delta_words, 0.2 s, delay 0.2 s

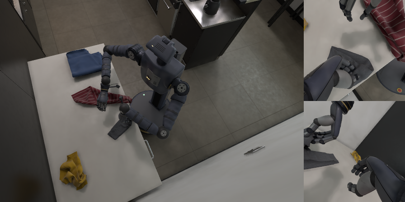R -228 1377 550, -4 86 -50, -8 -51 -86, 30, tips 15 24 124, 21 69 125, 4 69 125, -13 70 122, -28 72 109. L -35 1370 487, 56 81 19, 77 -59 26, 0, tips 20 -46 122, 21 -63 127, 3 -58 126, -12 -51 122, -27 -53 109. Base. Camera 2252, 10 90 42, 99 -11 0

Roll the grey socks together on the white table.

R right 0 open 1t500500500i500500500m500500500r500500500l500500500 L right 2 down 29 away 1 ccw 3 tipright 1t501467479i499530487m501513493r500499500l500500500 B500500500
